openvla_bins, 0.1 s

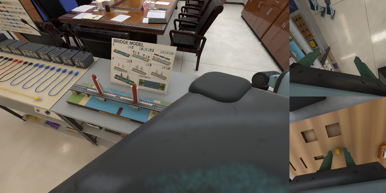R 542 53 664, 0 63 78, -33 73 -59, 34. L -420 156 145, 0 63 78, -79 48 -39, 110. Base. Head -38 51. Camera 1392, 0 -63 -78

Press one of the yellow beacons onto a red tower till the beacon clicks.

128 129 130 128 128 128 79 128 128 128 128 128 128 255 128 128 128 128 128
